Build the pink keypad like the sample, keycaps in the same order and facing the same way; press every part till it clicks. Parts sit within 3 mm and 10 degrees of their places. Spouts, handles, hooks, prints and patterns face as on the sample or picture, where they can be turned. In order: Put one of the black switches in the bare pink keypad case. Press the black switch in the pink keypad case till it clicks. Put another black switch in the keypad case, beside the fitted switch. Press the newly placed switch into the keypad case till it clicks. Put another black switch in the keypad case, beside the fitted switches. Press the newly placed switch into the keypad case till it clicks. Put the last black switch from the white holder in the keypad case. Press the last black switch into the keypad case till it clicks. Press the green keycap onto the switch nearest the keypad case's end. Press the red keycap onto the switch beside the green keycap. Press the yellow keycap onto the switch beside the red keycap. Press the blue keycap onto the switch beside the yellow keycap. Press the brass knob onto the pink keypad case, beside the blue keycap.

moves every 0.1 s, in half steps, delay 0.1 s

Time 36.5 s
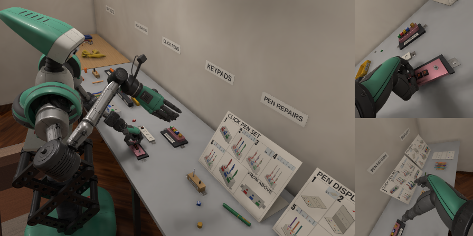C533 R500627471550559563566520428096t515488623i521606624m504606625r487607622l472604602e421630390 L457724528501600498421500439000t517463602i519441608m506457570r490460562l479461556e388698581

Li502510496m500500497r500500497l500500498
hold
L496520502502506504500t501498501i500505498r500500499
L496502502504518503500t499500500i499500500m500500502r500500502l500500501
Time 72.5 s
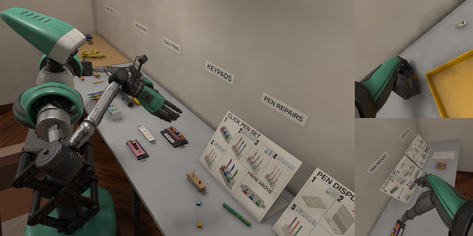C533 R501627471550560563566520428096t515488623i521606624m504606625r487607622l472604602e421631390 L459727688499600500418500443008t517470607i518439608m507456574r490460566l479461559e365663630

Lt500497500i500505500
L495502498t500499499i500502499
L495500498500500500500t501497497i501504497m500500498r500500498l500499498
L494488496500502500500t501494496i501506495m500500497r500500497l501500497
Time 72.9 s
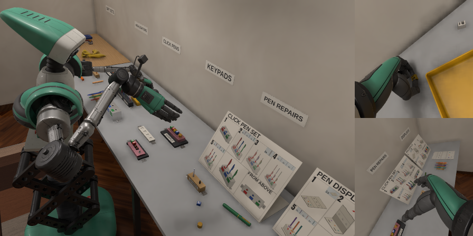C533 R501627471550559563566520428096t515488623i521606624m504606625r487607622l472604602e421631390 L459727688499600501418500443005t517469607i518441609m507456574r490460566l479461559e365663630

L494470492500508500500i501506496m500500497l501500497
L495456471500522500500m500500497r500500497l501500497
L494450443500538500500m500500497r500500497
L494454414499552498500m500500497l500500498
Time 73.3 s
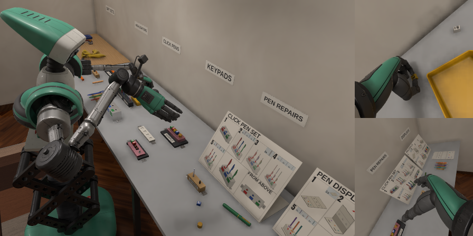C533 R501627471550560563566520428096t515488623i521606624m504606625r487607622l472604602e421631390 L459722685499600501414499449005t518468607i518440608m507456570r490460562l479461556e363660631

L492462397497560499500t499496497m500500497r500500497l500500498
L492470388497562499500
L493476385497562499500m500500497r500499497l500499498e496494502
L492480384498562501500
